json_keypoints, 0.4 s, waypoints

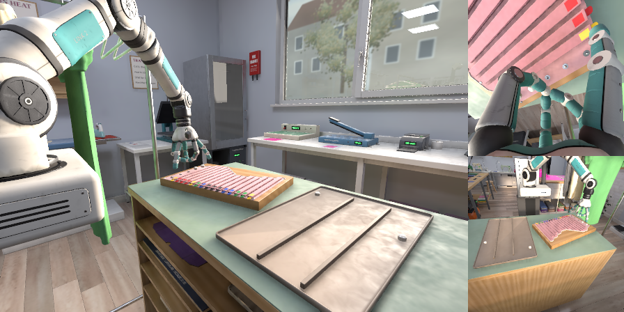R 562 360 78, 2 -7 -100, -27 96 -7, 12, tips 0 -13 132, 97 -32 141, 9 12 132, -9 12 133, -97 -32 141. Base. Camera 108 -492 299, 62 75 -21, 77 -64 -2
{"arm": {"points": [559.6, 368.9, 197.4, 566.3, 344.7, 79.0, 557.6, 375.9, 76.5], "thumb": [0.0, -13.4, 132.4], "index": [97.3, -31.5, 141.1], "middle": [8.5, 11.8, 131.9], "ring": [-8.9, 11.8, 132.7], "little": [-97.0, -32.0, 140.6]}, "base": [0.0, 0.0, 0.000]}

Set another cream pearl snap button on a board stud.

{"arm": {"points": [559.1, 369.4, 188.3, 564.2, 351.2, 69.3, 558.8, 370.4, 67.8], "thumb": [0.0, -11.1, 131.0], "index": [97.2, -31.5, 141.2], "middle": [6.8, 9.9, 130.6], "ring": [-7.5, 9.9, 131.4], "little": [-97.1, -32.1, 140.6]}}
